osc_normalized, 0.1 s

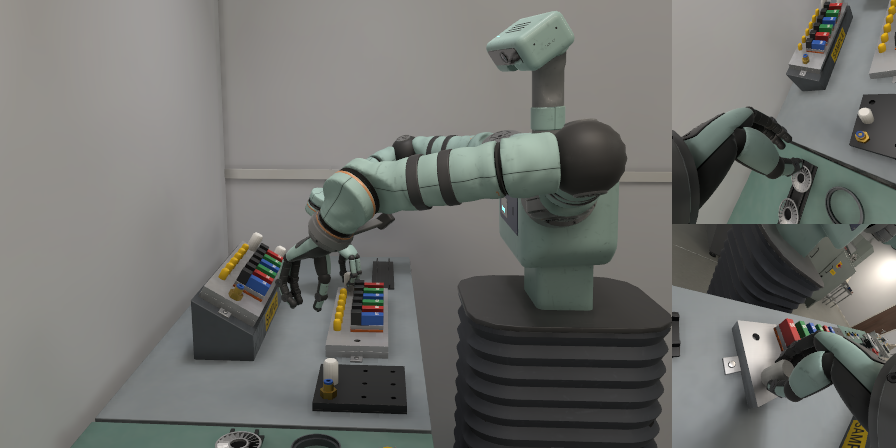R 420 -220 53, 0 -1 -100, -59 80 0, 19, tips 13 24 104, 19 56 105, 4 54 105. L 452 397 218, 0 0 -100, -86 51 0, 25, tips 13 -21 105, 18 -58 105, 3 -58 105. Base. Camera 344 1320 549, 7 -97 -22, -100 -7 0

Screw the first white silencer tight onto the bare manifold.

[0.000, 0.005, 0.000, 0.001, 0.006, -0.320, 0.92, 0.001, 0.006, 0.000, 0.000, 0.000, 0.000, 0.000, 0.000, 0.000, 0.000, 0.000, 0.000, 0.000, 0.000, 0.000, 0.38, 0.000, 0.000, 0.000, 0.000, 0.000, 0.000, 0.000, 0.000, 0.000, 0.000, 0.000, 0.000]
